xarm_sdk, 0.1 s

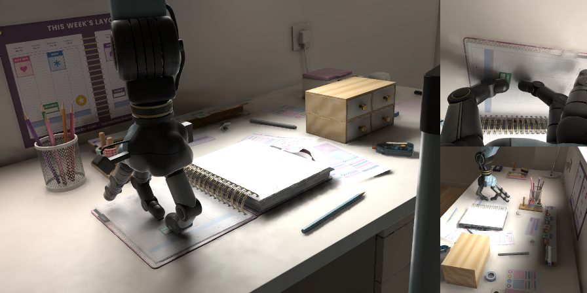R 391 13 11, 6 -1 -100, 99 -11 6, 16, tips 0 -20 157, 30 125 157, 0 18 160, -30 125 157. Base. Camera -101 385 361, 65 -68 -36, -74 -66 -9
arm.set_servo_cartesian([391.0, 12.9, 10.7, 176.3, 0.2, 83.7])
arm.set_gripper_position(87)
arm.move_thumb(0.0, -20.5, 157.4)
arm.move_index(30.3, 125.0, 156.8)
arm.move_middle(0.0, 18.4, 160.2)
arm.move_ring(-30.3, 124.7, 157.0)
base.move(0.0, 0.0, 0.0)

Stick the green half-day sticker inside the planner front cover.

arm.set_servo_cartesian([391.1, 12.9, 5.6, 176.2, 0.2, 83.7])
arm.set_gripper_position(88)
arm.move_thumb(0.0, -20.7, 158.4)
arm.move_index(30.3, 124.9, 156.9)
arm.move_middle(0.0, 18.7, 160.3)
arm.move_ring(-30.3, 124.7, 157.1)
